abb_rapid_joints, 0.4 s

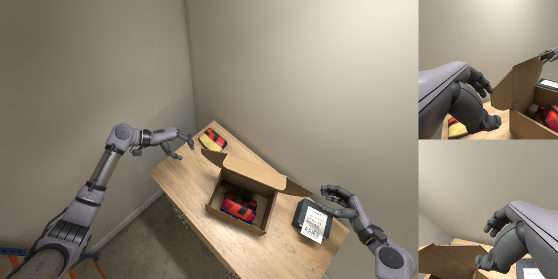R joints 1 29 99 77 -45 25, 533 -263 1090, 18 89 -41, 97 -22 -6, 44, tips 15 17 124, 23 76 125, 5 76 125, -13 76 122, -34 77 110. L joints 14 27 90 87 -70 -28, 527 235 1093, -5 -67 -74, -80 47 -37, 44, tips 15 -17 125, 23 -76 126, 5 -77 125, -13 -77 122, -34 -77 110. Torso joints 746. Base. Camera 224 24 1765, 49 18 -85, 35 -94 0
T_ROB_R: MoveAbsJ [0.9,28.8,98.8,77.3,-45.2,25.3], vmax, fine, tool0;
T_ROB_R: g_MoveTo 44.4;
T_ROB_R: Set_thumb [14.7,16.9,124.5];
T_ROB_R: Set_index [23.1,76.4,125.0];
T_ROB_R: Set_middle [5.0,76.3,125.4];
T_ROB_R: Set_ring [-13.4,76.5,121.8];
T_ROB_R: Set_little [-34.3,76.8,109.8];
T_ROB_L: MoveAbsJ [13.7,26.6,89.9,86.9,-69.8,-28.4], vmax, fine, tool0;
T_ROB_L: g_MoveTo 44.1;
T_ROB_L: Set_thumb [14.7,-17.2,124.5];
T_ROB_L: Set_index [23.1,-76.0,125.6];
T_ROB_L: Set_middle [5.0,-76.5,125.4];
T_ROB_L: Set_ring [-13.4,-76.6,121.7];
T_ROB_L: Set_little [-34.4,-77.2,109.6];
Set_torso [746.5];
Set_base [0.0,0.0,0.0];

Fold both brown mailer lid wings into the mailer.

T_ROB_R: MoveAbsJ [0.9,28.8,98.9,77.2,-45.4,25.7], vmax, fine, tool0;
T_ROB_R: g_MoveTo 44.3;
T_ROB_R: Set_thumb [14.8,17.5,124.3];
T_ROB_R: Set_index [23.0,75.8,125.3];
T_ROB_R: Set_middle [5.0,75.9,125.3];
T_ROB_R: Set_ring [-13.0,76.7,121.8];
T_ROB_R: Set_little [-34.4,76.9,109.8];
T_ROB_L: MoveAbsJ [14.4,25.7,88.1,85.4,-65.2,-12.5], vmax, fine, tool0;
T_ROB_L: Set_thumb [14.8,-16.6,124.5];
T_ROB_L: Set_index [23.2,-76.0,125.6];
T_ROB_L: Set_ring [-13.5,-76.6,121.6];
T_ROB_L: Set_little [-34.2,-76.9,109.7];
Set_base [-0.1,-0.1,0.0];
